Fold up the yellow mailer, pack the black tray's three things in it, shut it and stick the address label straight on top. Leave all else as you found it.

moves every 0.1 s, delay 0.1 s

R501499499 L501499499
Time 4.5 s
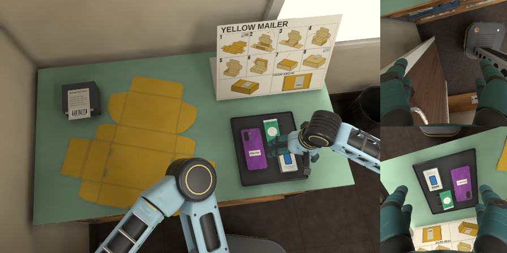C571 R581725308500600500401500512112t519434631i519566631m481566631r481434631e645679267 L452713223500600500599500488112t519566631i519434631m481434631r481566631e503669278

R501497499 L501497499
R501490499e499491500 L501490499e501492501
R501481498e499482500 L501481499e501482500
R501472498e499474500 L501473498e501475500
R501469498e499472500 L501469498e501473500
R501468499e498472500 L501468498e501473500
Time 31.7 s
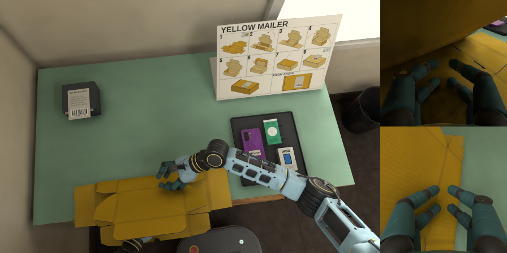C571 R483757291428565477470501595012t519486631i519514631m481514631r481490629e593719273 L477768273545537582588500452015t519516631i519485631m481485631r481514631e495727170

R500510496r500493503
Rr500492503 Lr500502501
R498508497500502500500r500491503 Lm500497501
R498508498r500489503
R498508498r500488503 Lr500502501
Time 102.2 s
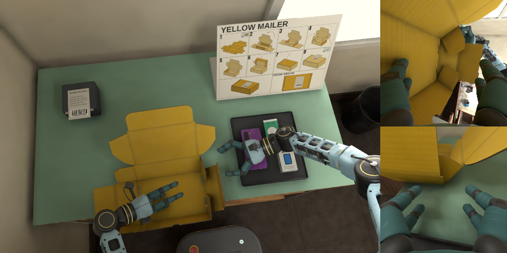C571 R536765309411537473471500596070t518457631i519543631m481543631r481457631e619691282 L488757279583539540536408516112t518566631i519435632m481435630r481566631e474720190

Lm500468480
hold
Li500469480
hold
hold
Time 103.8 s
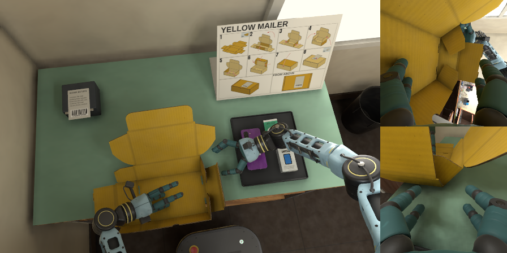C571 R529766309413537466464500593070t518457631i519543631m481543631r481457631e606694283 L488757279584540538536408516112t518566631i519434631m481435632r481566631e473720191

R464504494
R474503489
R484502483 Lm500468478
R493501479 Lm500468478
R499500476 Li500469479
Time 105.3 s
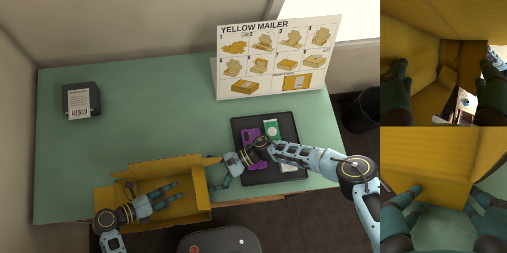C571 R519766295415537462459500591071t518459631i519546631m481544631r481459631e609693283 L488757279583539539536408516112t518566631i519434632m481434631r481566631e473720190

R496502516500499500500t500512500r500512500
R495502521t500512500r500512500 L500511500
R497501522t500503500i500498500m500499500r500501500 L500511500
R500501522t500512497i500478498m500479498r500517495 Li500472480
R506501520500502499500t500523492i500459491m500460490r500533486
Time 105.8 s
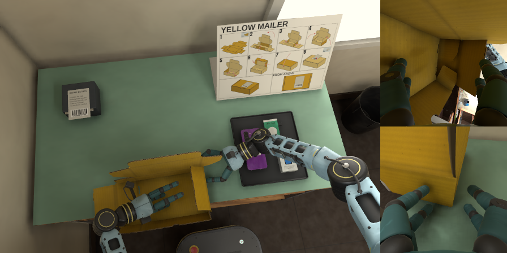C571 R519767301416537461457500590059t518470632i519545631m481544631r481472631e603694282 L488756279583539539536408516112t518566631i519432631m481433631r481566631e473720190

R514501517500503499500t500530487i500450482m500451481r500542477 Lm500470478
R523500513500505499500t500526489i500461483m500461482r500534481 Li500473482
R531499509500507499500t500486507i500510505m500512506r500478510
R537495503502510497500t500483508 Li500473483m500470480
R541489495504511493500t500484507
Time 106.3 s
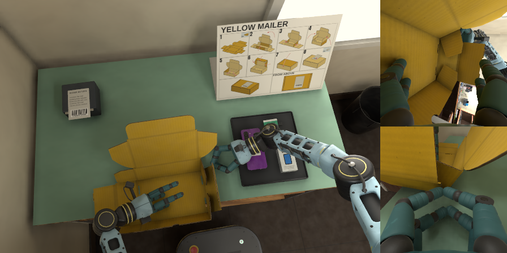C571 R527766307414538466463500593005t518488627i519510626m481513627r481495625e607693283 L488756279583539539536408515112t518566631i519432630m481433630r481566631e474720190

R536483486508509491500
R524478479513502492500 Li500474484
R513477476517496494500 Lm500471481
R505477476520491495500 Li500475484m500472481
R503479477521489496500 Li500476484m500472481
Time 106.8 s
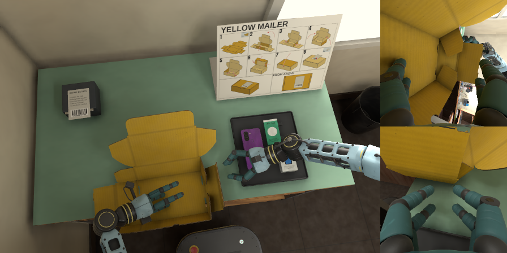C571 R540758299417553480468485593029t518477631i519523631m481523631r481477631e634678282 L488756279583539540536408515112t518566631i519432631m481432630r481566631e474720190

R502481478521488497500 Lm500472481
R502482478520488498500
R502483478520488498500 Lm500472482
R502484479520488499500 Li500476485
R502485480521488499500
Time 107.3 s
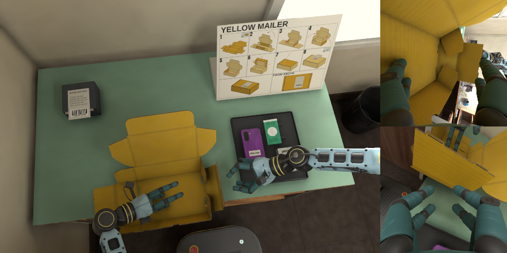C571 R541751291422561484454462580029t518477631i519523631m481523631r481477631e639670282 L488756279583539539536408516112t518566631i519433630m481433631r481566631e473720191

R502487480520487500500
R502489480520487500500
R501492481519486501500
R499493482519486501500 Li500477486m500472481
R497494483519485501500
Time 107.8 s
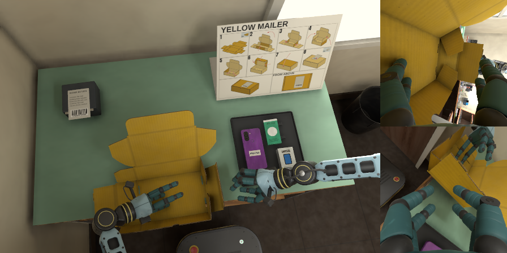C571 R543746282424564489442441556029t518477631i519523631m481523631r481477631e641661283 L488756279584539538536408516112t518566631i519433630m481433631r481566631e473720191

R495495484518484501500
R494495484518484500500
R493496485518484500500 Lm500472482
R493497486518484500500e480484511
R492498487517483499500e482489509 Li500477487
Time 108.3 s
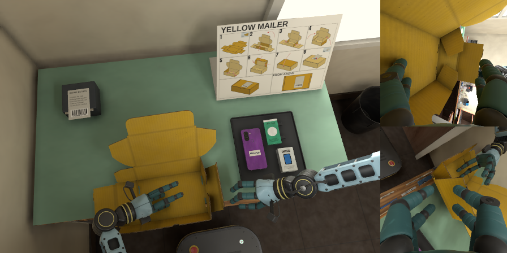C571 R541744274426567490433429520029t518477631i519523631m481523631r481477631e634653287 L488756279583539539536408516112t518566631i519433631m481434631r481566631e473720191

R492498488516484499500e486492507
R492499490515485499500e488495506 Lm500472482
R493500492512488500500e491496505 Li500478486
R494500495508491500500e493499503
R496500498505495500500e494499502 Lm500473481
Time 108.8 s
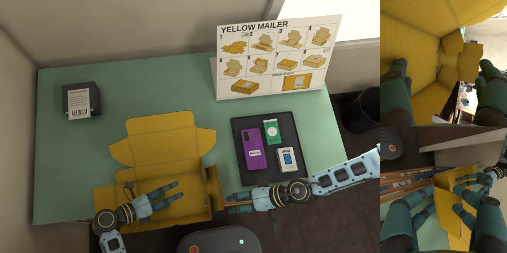C571 R538743270429569489431428492029t518477631i519523631m481523631r481477631e629651289 L488756279583539539536408516112t518566631i519433631m481434632r481566631e473720190

hold
hold
hold
hold
hold
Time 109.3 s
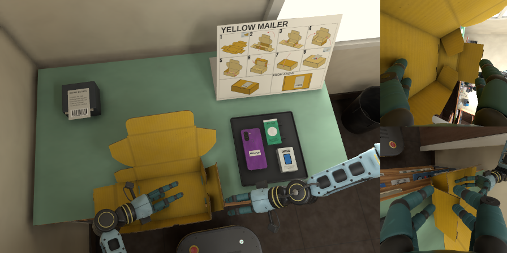C571 R538743269429569489431428489029t518477631i519523631m481523631r481477631e628650290 L488757279583539540536408516112t518566631i519434630m481434630r481566631e474720190

hold
hold
Li500478488
Lm500472484
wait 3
R491494499500500501500
R483488498499500502500
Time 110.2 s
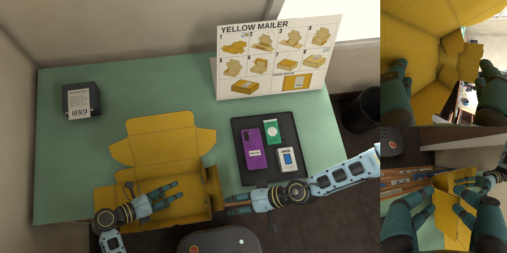C571 R538743269429569489431428489029t518477631i519523631m481523631r481477631e628650290 L488756279583539539536408516112t518566631i519434631m481434632r481566631e473720191

R475484496499500503500
R469484495499500503500 Lm500473482
R466486494499500504500 Li500479488
R464489494499501504500
R463494495499501504500
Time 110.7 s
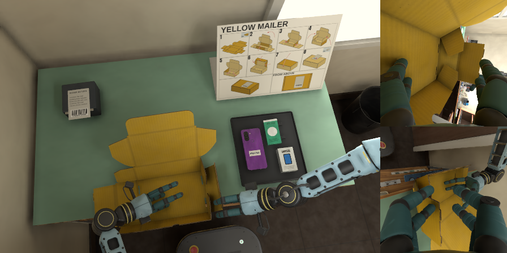C571 R526737267426566489435425490029t518477631i519523631m481523631r481477631e620649292 L488757279583539539536408516112t518566631i519434632m481434631r481566631e473720190

R462498495499500504500 Lm500472482
R462503496500500504500
R463507496500500504500 Li500479487
R467513497
R474518497e476522501 L502511500500501498500
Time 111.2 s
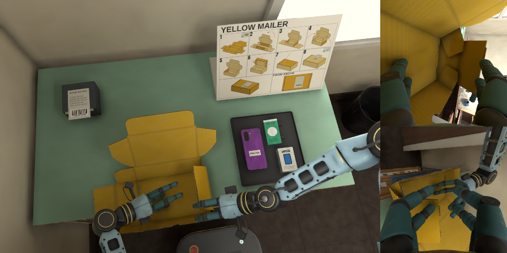C571 R512737265423562489438422491029t518477631i519523631m481523631r481477631e610654295 L488757279583539539536408516112t518566631i519434631m481434631r481566631e474720190

R484521499e484520500 L503511501498501501500
R493520500 L505511502497501505500m500472481
R498515501 L509511503494502510500m500471481
L511512504492504513500i500477487
Rr500495501 L511512504491505515500
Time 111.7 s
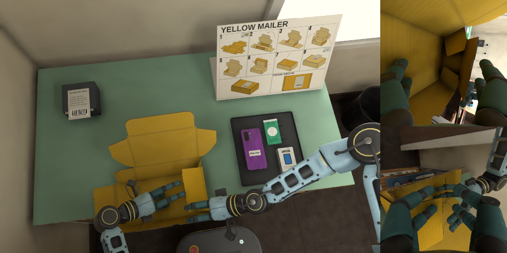C571 R507744264422561489439421491029t518477631i519523631m481523631r481482630e604662295 L490757280579551534547414520112t518566631i519434630m481434630r481566631e472720191

Rr500493501 L510513504491505515500i500478488
Rr500492501 L507512503492503512500
Rr500491502 L505512502494502508500
Rr500490502 L501511500496502504500i500481490m500476485
L499510499
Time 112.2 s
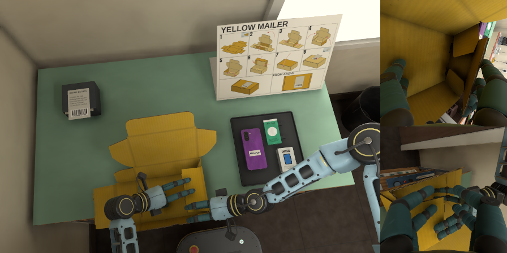C571 R507744264422561489439421491029t518477631i519523631m481523631r481480630e604662295 L493759282568568525563427526112t518566631i519431629m481428628r481566631e470720193

Rr500490502 Lm500480487
Rr500490502 Li500483490m500481488
Lm500483490
Rr500490502 Li500484491
R498501501t500495499i500505500m500504500r500485502 Lm500484491
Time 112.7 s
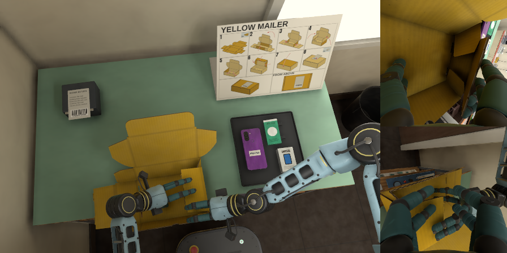C571 R507744264422561489439421491029t518477631i519523631m481523631r481478630e604662295 L493759281568569524564428526112t518566631i519431630m481428629r481566631e469720193

R503495501499500501500t500483499i500517500m500516500r500471500 Li500485492m500485491
R510490502t500482500i500518500m500518500r500465498 Lm500486491
R522490506495502502500r500468497 Li500486492m500486492
R532496510490505503500m500508500r500477496 Lm500487492
R536501513485509503500r500491498 Li500486491
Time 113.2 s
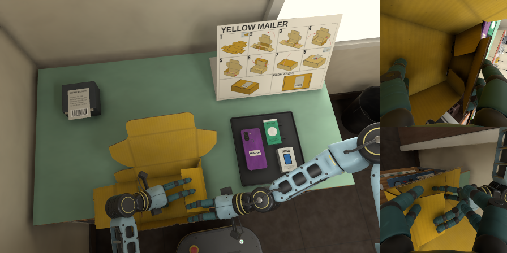C571 R512741265421560488440420494064t518459631i519540631m481540631r481446630e608661294 L493759281568570524565428526112t518566631i519432631m481430630r481566631e469720193

R535503513482512503500i500502500r500510502 Lm500488492
R529505510480514502500r500516503 L499510499i500486492m500488493
R521506506479514502500r500515502 L499510499i500487493m500489494
R515508503479514502500 Lm500490495
R511510501480514502500 Lt500498501i500488494m500491495
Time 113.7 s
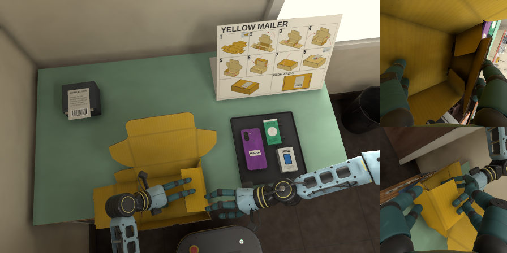C571 R525743269416553487446421529067t518459631i519542631m481542631r481456631e634671285 L493759281568570524565429526112t518567631i519432630m481430629r481566631e469720194

R509511500480515502500 Lm500491496
R508512499480515502500 Lm500492496
R507512499480515502500 Li500488494
R507513499480515502500 Lm500493496
R506513498480515502500 Lt501497501m500493497
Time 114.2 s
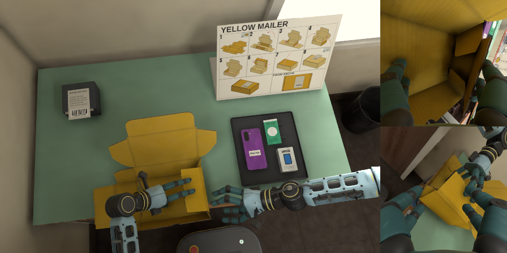C571 R529747269413548491456431558067t518459631i519542631m481542631r481457631e640680277 L493759281567570523565429526112t518567631i519433630m481431630r481566631e469720194

R506513497480514502500 Li500488495m500493497
R505514498480514502500 Lm500494498
R505514498480515502500 L500510500
R505514498480515502500 Li500489495m500495498
R505514498480515502500
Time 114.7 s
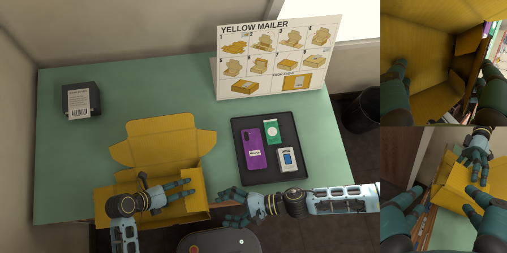C571 R531752268410543496473451583067t518459631i519542631m481542631r481457631e645688268 L493759281567570524565429526112t519566631i519433631m481432630r481566631e469720193

R504515498480515502500 Lt500498501i500488494m500495498
R504515498480515502500 Li500488494m500496498
R504515498480515502500 Lt499497501
R504515498480515503500
R503516498480515503500 Lm500496498
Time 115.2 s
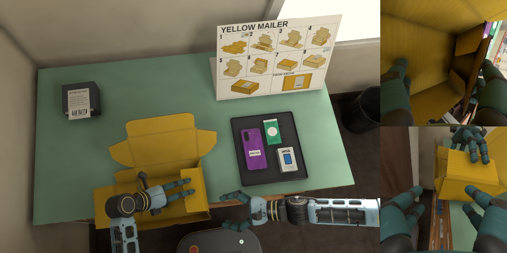C571 R534759266408540504496480598067t518459631i519542631m481542631r481457631e648696255 L492759281567570524565429526112t519566631i519434632m481432631r481566631e469720193

R502518498481516503500 L501509500500500495500m500497498
R493517497485515503500 Li500488493
R483516497490513503500
R474512499495510502500
R470508504498508500500 L501509500m500498499
